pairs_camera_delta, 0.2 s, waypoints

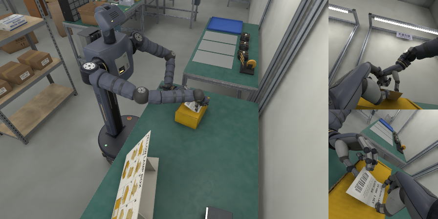R 231 -16 1245, -1 68 73, 56 -60 57, 29, tips 14 16 124, 15 77 125, 6 43 74, -10 40 66, -21 39 59. L 161 -82 1260, 43 75 -50, -60 65 46, 24, tips 13 -25 124, 23 -64 125, 7 -65 125, -10 -41 62, -21 -39 57. Base. Camera 1797, 2 -69 -72

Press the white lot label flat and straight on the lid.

R: position x=-1 y=+9 z=+7 rotation rx=+0.4 ry=+0.0 rz=+0.1 grip=-1 thumb thumb_x=+2 thumb_y=+2 thumb_z=+1 index index_x=-1 index_y=+1 index_z=+1 middle middle_x=+0 middle_y=+0 middle_z=+0 little little_x=+0 little_y=+0 little_z=+0 | L: position x=-11 y=-5 z=+4 rotation rx=+0.0 ry=-0.1 rz=+0.2 grip=+3 thumb thumb_x=+3 thumb_y=+0 thumb_z=-1 index index_x=+0 index_y=-2 index_z=+0 middle middle_x=+0 middle_y=-1 middle_z=+0 ring ring_x=+0 ring_y=+0 ring_z=+2 little little_x=+0 little_y=+0 little_z=+2 | base forward=+0 left=+0 turn_left=+0.0
